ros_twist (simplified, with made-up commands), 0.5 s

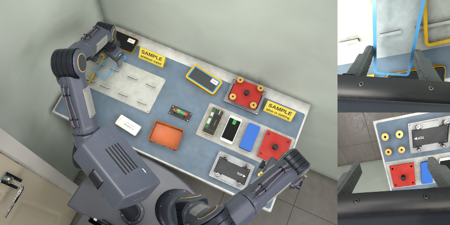R 301 -386 258, 0 0 -100, 0 100 0, 110. L 479 414 71, 0 0 -100, 20 98 0, 67. Base. Camera -88 -221 1603, 29 19 -94, 50 -87 -2

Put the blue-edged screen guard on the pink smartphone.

right_twist: {linear: {x: 0.000, y: 0.000, z: 0.000}, angular: {x: 0.00, y: 0.00, z: 0.00}}
right_gripper: {position: 0.110}
left_twist: {linear: {x: 0.114, y: 0.025, z: 0.006}, angular: {x: 0.00, y: -0.01, z: -1.40}}
left_gripper: {position: 0.066}
cmd_vel: {linear: {x: 0.000, y: 0.000}, angular: {z: 0.000}}
